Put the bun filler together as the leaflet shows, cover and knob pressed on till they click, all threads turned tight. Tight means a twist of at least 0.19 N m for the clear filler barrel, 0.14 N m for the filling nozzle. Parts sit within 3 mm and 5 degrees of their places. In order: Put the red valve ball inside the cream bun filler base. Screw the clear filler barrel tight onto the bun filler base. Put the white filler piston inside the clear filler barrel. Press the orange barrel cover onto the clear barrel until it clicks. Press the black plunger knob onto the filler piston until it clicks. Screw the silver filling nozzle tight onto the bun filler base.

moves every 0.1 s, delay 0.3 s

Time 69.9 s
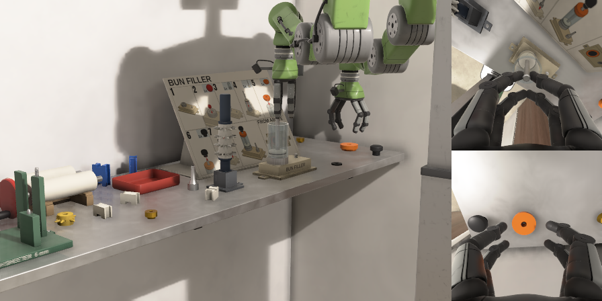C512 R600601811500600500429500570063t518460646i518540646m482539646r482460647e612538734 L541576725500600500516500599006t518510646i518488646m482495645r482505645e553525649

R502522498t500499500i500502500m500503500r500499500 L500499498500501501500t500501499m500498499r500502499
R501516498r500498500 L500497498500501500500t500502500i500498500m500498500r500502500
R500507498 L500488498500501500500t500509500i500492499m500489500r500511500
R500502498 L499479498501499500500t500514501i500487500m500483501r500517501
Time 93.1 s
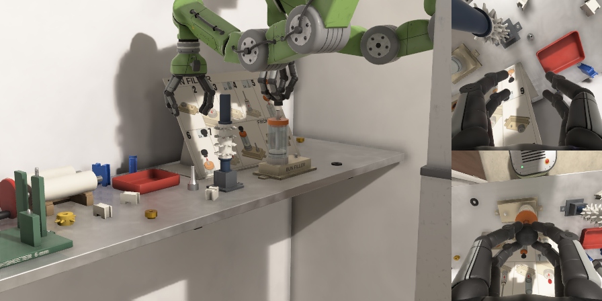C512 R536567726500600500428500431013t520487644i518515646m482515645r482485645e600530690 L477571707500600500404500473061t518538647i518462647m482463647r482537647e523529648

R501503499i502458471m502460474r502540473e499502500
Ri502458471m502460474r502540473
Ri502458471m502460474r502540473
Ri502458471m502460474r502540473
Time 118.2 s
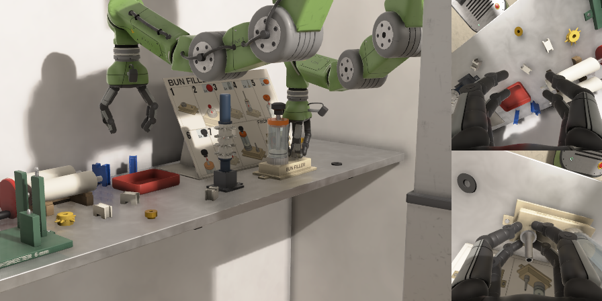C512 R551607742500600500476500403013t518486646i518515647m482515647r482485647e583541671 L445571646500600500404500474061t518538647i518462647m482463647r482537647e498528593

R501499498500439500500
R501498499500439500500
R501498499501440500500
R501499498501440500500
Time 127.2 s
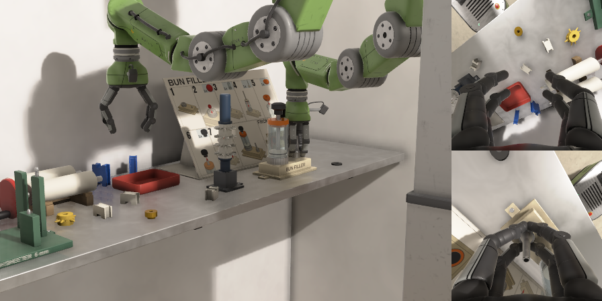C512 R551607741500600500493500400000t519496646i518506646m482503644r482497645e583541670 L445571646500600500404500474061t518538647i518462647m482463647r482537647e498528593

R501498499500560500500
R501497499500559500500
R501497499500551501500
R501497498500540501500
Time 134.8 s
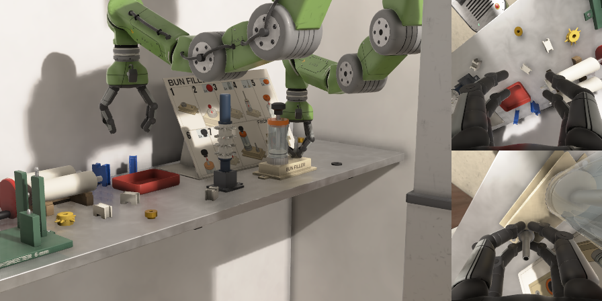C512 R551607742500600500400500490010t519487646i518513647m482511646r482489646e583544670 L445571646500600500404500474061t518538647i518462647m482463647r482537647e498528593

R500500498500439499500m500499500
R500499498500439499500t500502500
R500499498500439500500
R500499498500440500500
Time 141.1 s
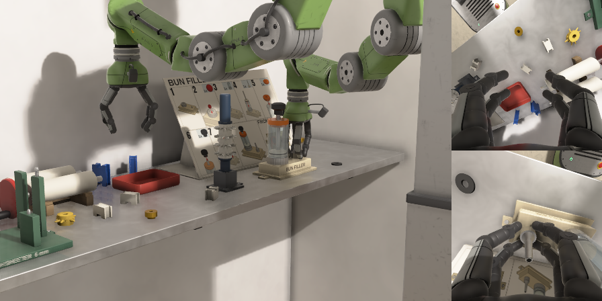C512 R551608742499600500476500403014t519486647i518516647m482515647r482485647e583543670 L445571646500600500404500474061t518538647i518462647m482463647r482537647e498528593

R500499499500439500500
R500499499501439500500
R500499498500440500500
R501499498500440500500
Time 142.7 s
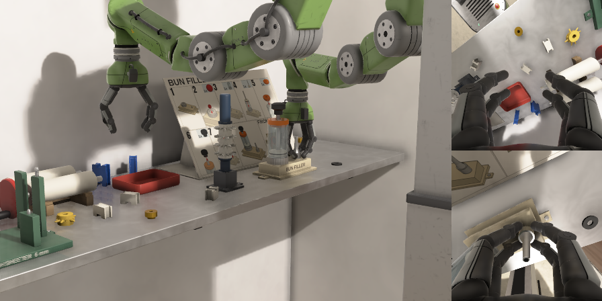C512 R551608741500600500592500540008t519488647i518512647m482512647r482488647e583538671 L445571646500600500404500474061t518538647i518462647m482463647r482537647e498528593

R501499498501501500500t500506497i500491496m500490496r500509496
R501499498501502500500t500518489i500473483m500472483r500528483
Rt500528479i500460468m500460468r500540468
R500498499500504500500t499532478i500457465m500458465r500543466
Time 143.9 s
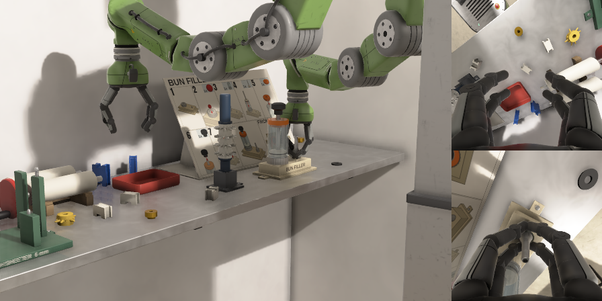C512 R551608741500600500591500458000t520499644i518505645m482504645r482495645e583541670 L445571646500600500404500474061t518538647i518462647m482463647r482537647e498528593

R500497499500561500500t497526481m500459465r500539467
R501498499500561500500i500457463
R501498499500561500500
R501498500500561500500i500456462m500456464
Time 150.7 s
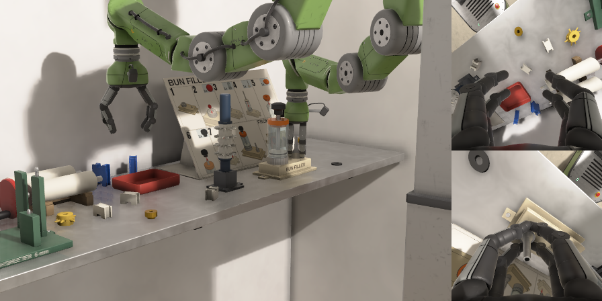C512 R551608741500600500485500401000t521500642i518506647m482505646r482500644e583544670 L445571646500600500404500474061t518538647i518462647m482463647r482537647e498528593

R502499500501542500500
R502499500500534500500
R502499500500520500500m500456462
hold
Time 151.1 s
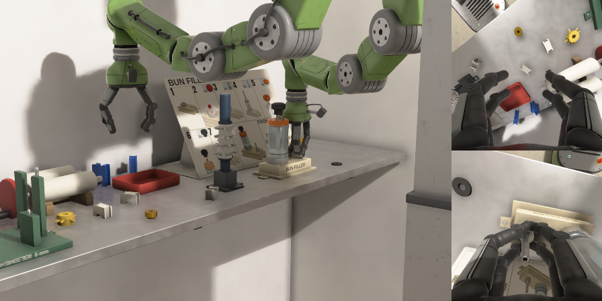C512 R551608741500600501437500423000t521501642i518507647m482506646r482500643e583545670 L445571646500600500404500474061t518538647i518462647m482463647r482537647e498528593

R502499499
Rm500454461
R502499499500502500500
R502499499500511500500
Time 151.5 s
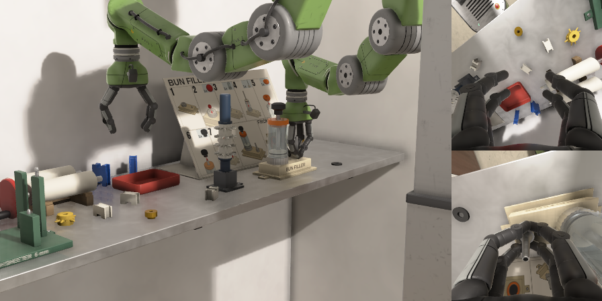C512 R551608741500600500420500440000t521500642i518507647m482508647r482500643e583545670 L445571646500600500404500474061t518538647i518462647m482463647r482537647e498528593

R502499499500522500500
R502499499500533500500r500536469
R502499499500539500500
R502499499501537500500
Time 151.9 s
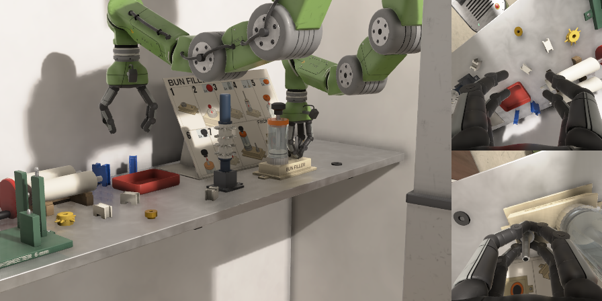C512 R551608741500600500412500452000t521500642i518507647m482508647r482501643e583545670 L445571646500600500404500474061t518538647i518462647m482463647r482537647e498528593

R502499498501529500500
R502499498500517500500
hold
R501499498500502500500
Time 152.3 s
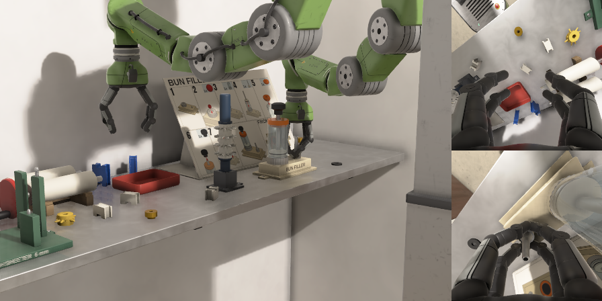C512 R551608741500600501400500500000t521501642i518507647m482508647r482501643e583546670 L445571646500600500404500474061t518538647i518462647m482463647r482537647e498528593

hold
hold
Rt497524483i500456462m500454461
R502499498500499500500t497516490i500465474m500463474r500526481
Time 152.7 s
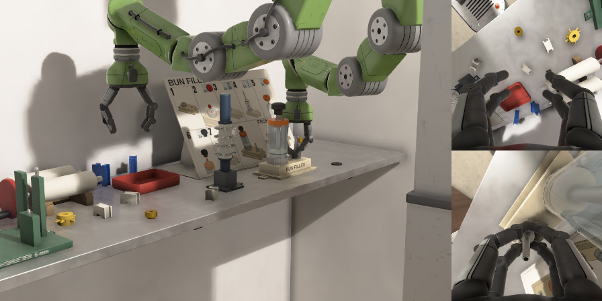C512 R551608741500600500400500505000t521500642i518507647m482508647r482501643e583546670 L445571646500600500404500474061t518538647i518462647m482463647r482537647e498528593

Rt498500499i500487491m500486491r500505496
R502499499500497500500t498487504i500505499m500504499r500487503
R502499499500486500500t498486505i500507500m500505500r500485504
R503499499500473500500t498489504m500504500
R502498500501459501500t499494502i500507501r500489503
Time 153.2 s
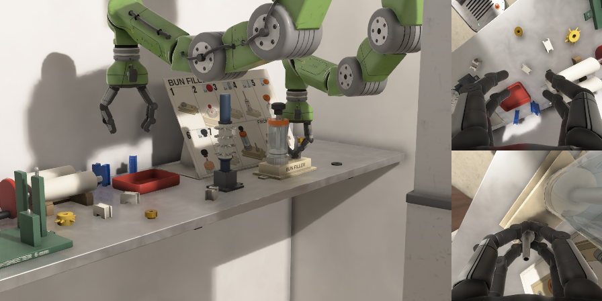C512 R551608741500600500400500501000t520493644i518508646m482511646r482498642e583546670 L445571646500600500404500474061t518538647i518462647m482463647r482537647e498528593

R500499500500450501500t499498500r500496501
R500499499500446500500i500502500
R500499499501445499500t500501500i500499500r500501500
R500499499501445500500i500499500
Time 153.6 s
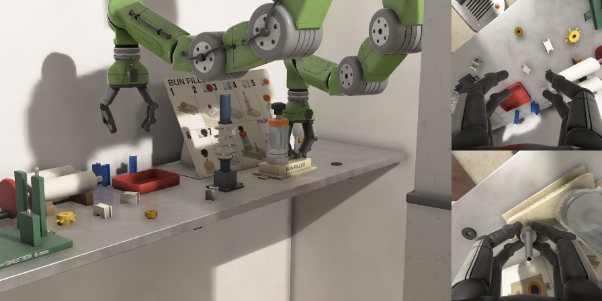C512 R552608741499600500418499443015t518485647i518516647m482514647r482485647e583545671 L445571646500600500404500474061t518538647i518462647m482463647r482537647e498528593

R500499498500445500500
R501499498500445500500
R501499498500445500500
R501499499500445500500
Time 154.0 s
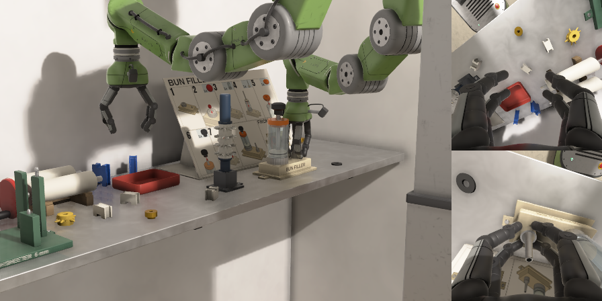C512 R551608742500600500484500401013t519486647i518515647m482514647r482486647e583544671 L445571646500600500404500474061t518538647i518462647m482463647r482537647e498528593

R500499499501444500500
R500499499501444500500e499492501 Le499500501
R500499498500445500500
R501499499500445500500
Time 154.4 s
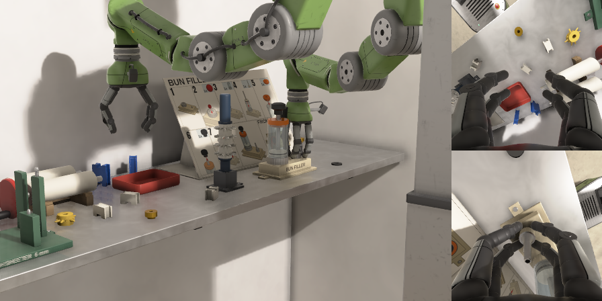C512 R551608742500600500551500414013t519486647i518515647m482515647r482486647e583543671 L445571646500600500404500474061t518538647i518462647m482463647r482537647e498528593

R501499498500446500500
R500499498501453500500
R499499498501464500500
R499499498500480500500
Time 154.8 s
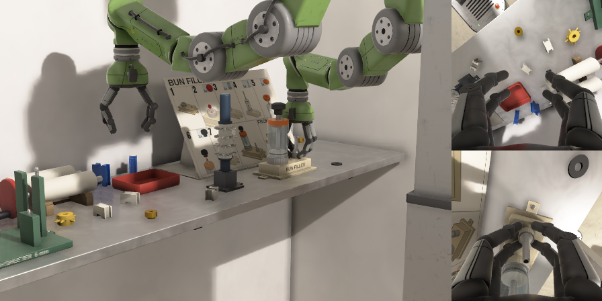C512 R551608741500600500599500485013t519486647i518515647m482515647r482485647e583540671 L445571646500600500404500474061t518538647i518462647m482463647r482537647e498528593

hold
R500499498500499500500
hold
Rt500503500i500497500m500497500r500503500
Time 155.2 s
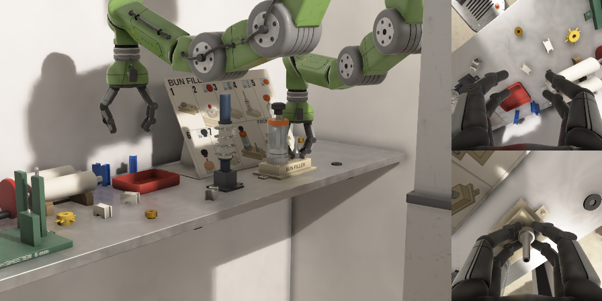C512 R551608741500600500599500510013t519486647i518515647m482514647r482486647e583539671 L445571646500600500404500474061t518538647i518462647m482463647r482537647e498528593

Rt500505500i500495500m500495500r500505500
R501499499500501500500t500505500i500495500m500495500r500505500
Rt500505500i500495500m500495500r500505500
R501499499500502500500t500500499i500495500m500495500r500505500
Rt500499500i500494500m500499500r500506500
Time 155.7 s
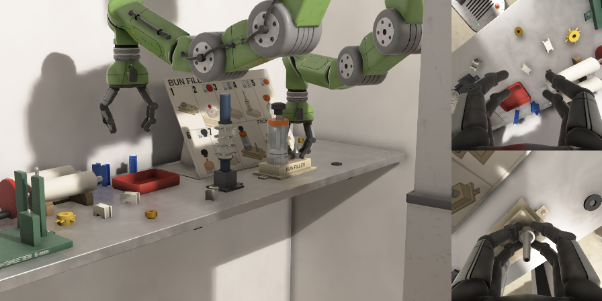C512 R551608741500600500600500510006t519489647i518512647m482511647r482489647e583539670 L445571646500600500404500474061t518538647i518462647m482463647r482537647e498528593

R501499499500502500500t500508497i500490496m500490496r500510496
Rt500522489i500473483m500472483r500528483
R500499499500503500500t500533479i500459467m500458467r500541467
R500498499501515500500t499531477i500458463m500457463r500544462
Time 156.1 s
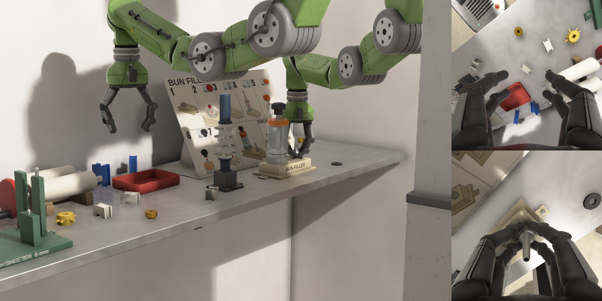C512 R551607741500600500600500508002t519490647i518508648m482509647r482492648e583539671 L445571646500600500404500474061t518538647i518462647m482463647r482537647e498528593

R500498499501529500500t499528479i500459465m500461467r500542464
R500497499500543500500r500540466
R500497499500552501500m500461468
R498497500501557500500t498527480
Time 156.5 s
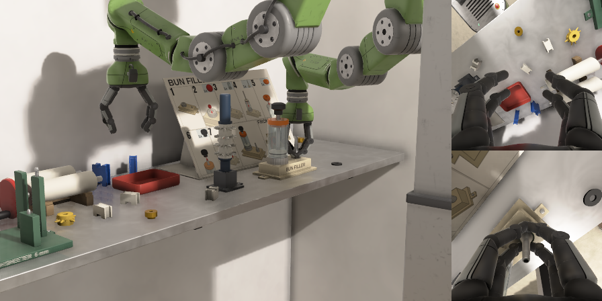C512 R551608741500600500600500493000t520498644i518504645m482502643r482497645e583540670 L445571646500600500404500474061t518538647i518462647m482463647r482537647e498528593

R498498501500559500500t497525482r500541465
R499499501500559500500t497524483i500458463
R500499501500557500500
R501499500500550500500t497522485i500460466m500463471r500538468
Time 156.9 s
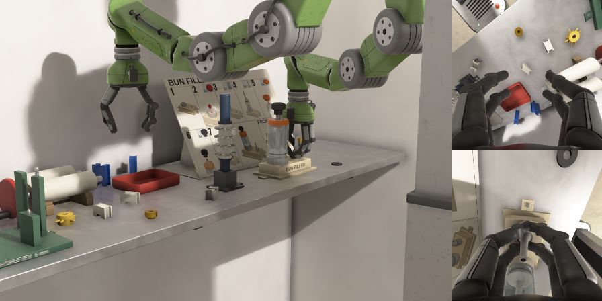C512 R551608740500600500569500427000t521502641i518505646m482502643r482497645e583542670 L445571646500600500404500474061t518538647i518462647m482463647r482537647e498528593

R501498501501539500500i500459465m500462470r500538468
R501499501501523500500t497523483i500457462m500460467r500540465
hold
hold
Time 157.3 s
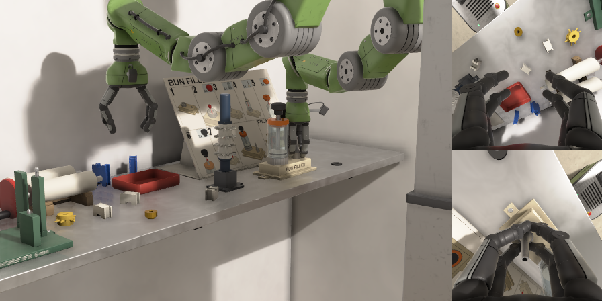C512 R551608741500600500495500400000t521502641i518506646m482503644r482497645e583543670 L445571646500600500404500474061t518538647i518462647m482463647r482537647e498528593

hold
R501499500500512500500
R501499500500526500500
R502499501500538500500
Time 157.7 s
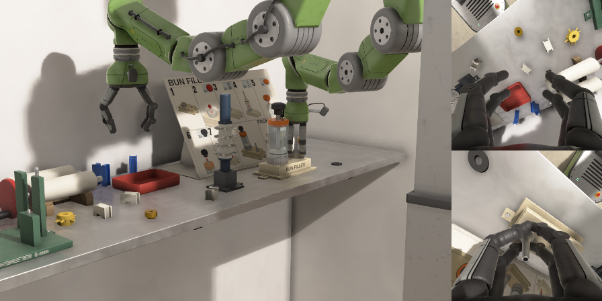C512 R551608741500600501488501401000t522502641i518506647m482503644r482497645e583543670 L445571646500600500404500474061t518538647i518462647m482463647r482537647e498528593

R502499501500545500500
R502499500500542500500
R502499499500533500500t496520487i500458466m500464473r500537470
R502499499500519500500t496523484i500455461m500461468r500541465
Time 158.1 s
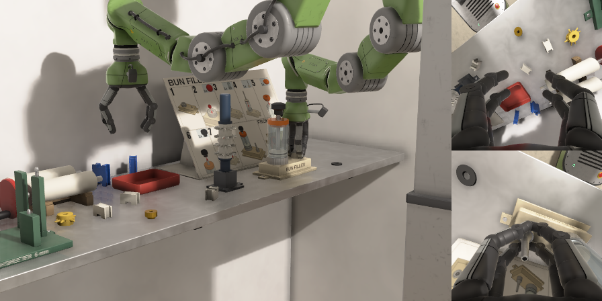C512 R551608741500600500450500414000t522502641i518507647m482502643r482497645e583544670 L445571646500600500404500474061t518538647i518462647m482463647r482537647e498528593

hold
Rr500542464
hold
R502500499500502500500
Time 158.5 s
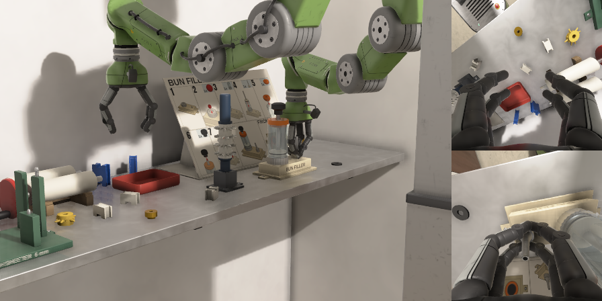C512 R551607741500600500420500440000t521502641i518507647m482502643r482496646e583544670 L445571646500600500404500474061t518538647i518462647m482463647r482537647e498528593

R502500499500511500500r500543463
R502499499500522500500
R502499499500532500500
R502500499500539500500
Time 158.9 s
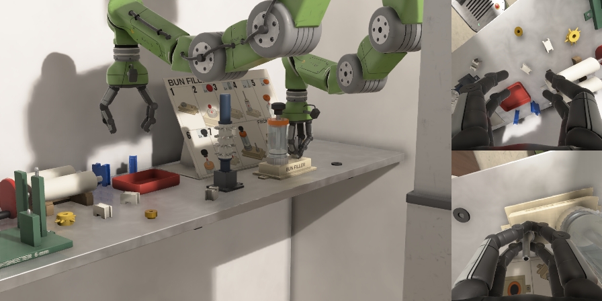C512 R551608741500600500417500445000t521503641i518507647m482502643r482496646e583544671 L445571646500600500404500474061t518538647i518462647m482463647r482537647e498528593

R503500498500537500500t497522484
R502499498500529500500
R502500498500516500500
R501500498500506500500r500541464
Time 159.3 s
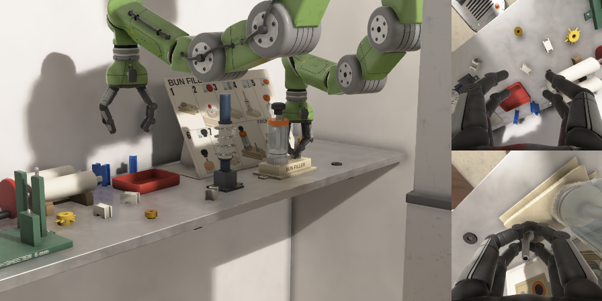C512 R551607741500600500400500491000t521503641i518507647m482502643r482495646e583545670 L445571646500600500404500474061t518538647i518462647m482463647r482537647e498528593

hold
hold
Ri500455462m500462469
Rt497514491i500464474m500471480r500532476
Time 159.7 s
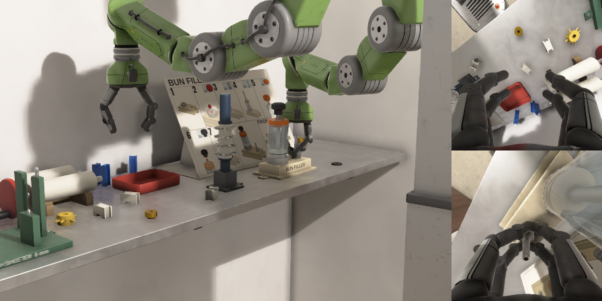C512 R551607741500600500400500506000t521503641i518507647m482502643r482496646e583545671 L445571646500600500404500474061t518538647i518462647m482463647r482537647e498528593

Rt498497501i500487492m500494496r500510493
Rt498484506i500506499m500511503r500493500
Rt498482506i500507499m500513503r500491500
hold
Rt498492502m500508502r500494501
Rt499498500m500504501
Rm500501500r500499500
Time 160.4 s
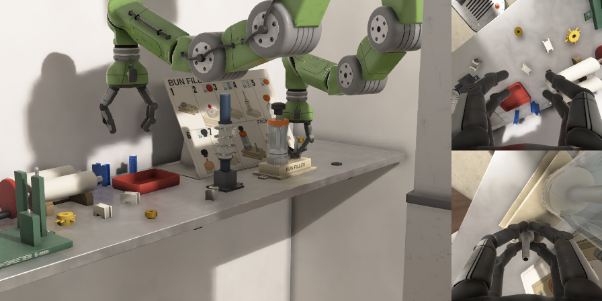C512 R551608741500600500400500506009t520488646i518513646m482511645r482488646e583545670 L445571646500600500404500474061t518538647i518462647m482463647r482537647e498528593

hold
hold
Rt500494500i500506500m500506500r500494500
R501499499501499500500t500489500i500512500m500512500r500486499
Rt500484500i500517500m500516500r500482499
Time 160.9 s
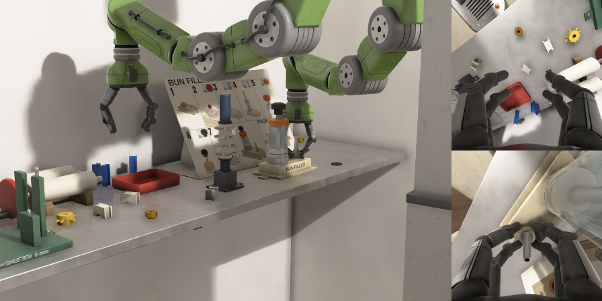C512 R551608741500600500400500506015t518484646i518515646m482516646r482484647e583545670 L445571646500600500404500474061t518538647i518462647m482463647r482537647e498528593

R500497499500499500500t500483500i500518500m500518500r500482500
R501487499500500500500i500514500
R502475500500501500500i500508500r500494501
R505463500i500503500
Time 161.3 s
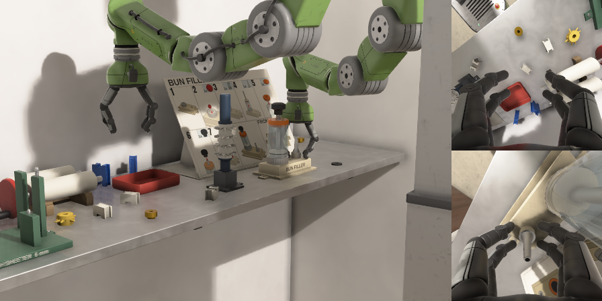C512 R551608741500600500400500504047t518468647i518531647m482531646r482468646e583545670 L445571646500600500404500474061t518538647i518462647m482463647r482537647e498528593

R510455500
R524459495
R538468491
R547476487
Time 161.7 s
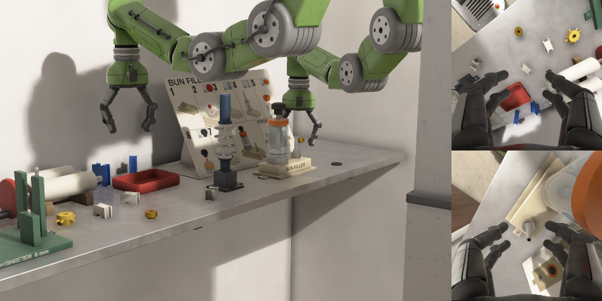C512 R554592742499600501400499505060t518462646i518538647m482538646r482462647e584543671 L445571646500600500404500474061t518538647i518462647m482463647r482537647e498528593

R546480487
R538485490
R527489493
R514494496
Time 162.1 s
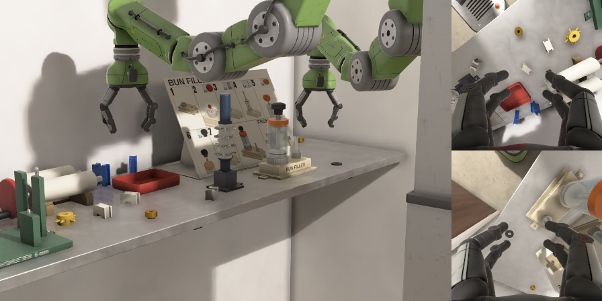C512 R570583738499600501400499505060t518462646i518538647m482538646r482462647e591542665 L445571646500600500404500474061t518538647i518462647m482463647r482537647e498528593

hold
hold
hold
hold
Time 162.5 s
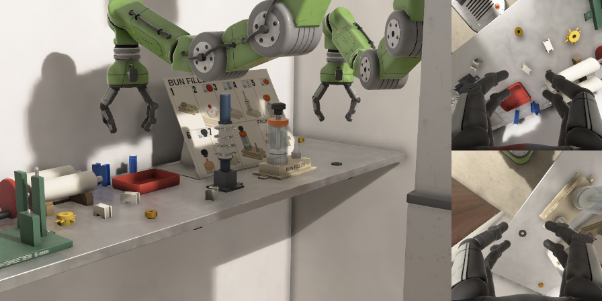C512 R577580736500600500400500505060t518462646i518538647m482538646r482462647e594541664 L445571646500600500404500474061t518538647i518462647m482463647r482537647e498528593

hold
hold
hold
hold
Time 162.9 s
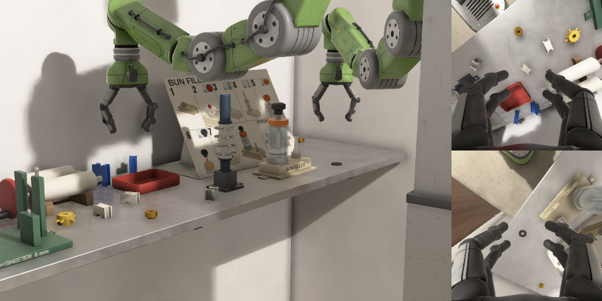C512 R577580736500600500400500505060t518462646i518538647m482538646r482462647e594541664 L445571646500600500404500474061t518538647i518462647m482463647r482537647e498528593

hold
hold
hold
hold
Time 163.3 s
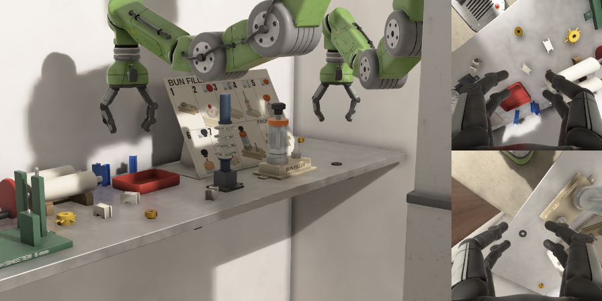C512 R577580736500600500400500505060t518462646i518538647m482538646r482462647e594541664 L445571646500600500404500474061t518538647i518462647m482463647r482537647e498528593

hold
hold
hold
hold
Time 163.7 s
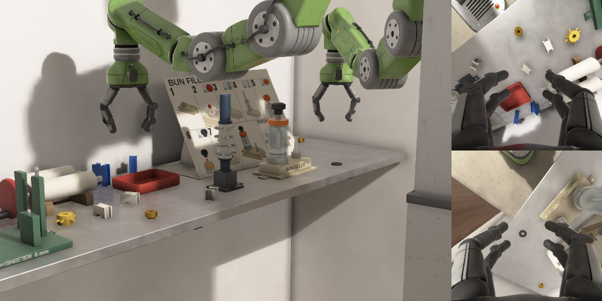C512 R577580736500600500400500505060t518462646i518538647m482538646r482462647e594541664 L445571646500600500404500474061t518538647i518462647m482463647r482537647e498528593

done
